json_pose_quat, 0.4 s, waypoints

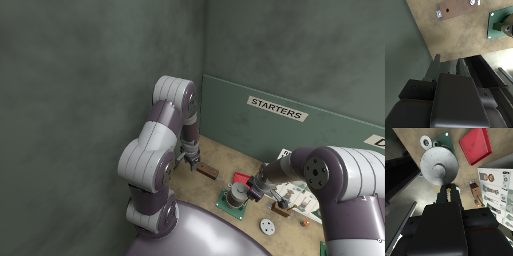R 335 -80 226, 2 0 -100, 97 -24 1, 12. L 336 231 222, -1 0 -100, -43 -90 0, 42. Base. Camera 10 39 935, 57 32 -75, 48 -88 0
{"right": {"position": [0.335, -0.080, 0.226], "rotation": [0.003, 0.788, 0.616, 0.008], "gripper": 0.012}, "left": {"position": [0.336, 0.231, 0.222], "rotation": [0.001, 0.975, -0.220, -0.003], "gripper": 0.042}, "base": [0.000, 0.000, 0.000]}

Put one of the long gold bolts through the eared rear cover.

{"right": {"position": [0.334, -0.080, 0.224], "rotation": [0.000, 0.917, 0.399, 0.007], "gripper": 0.000}}
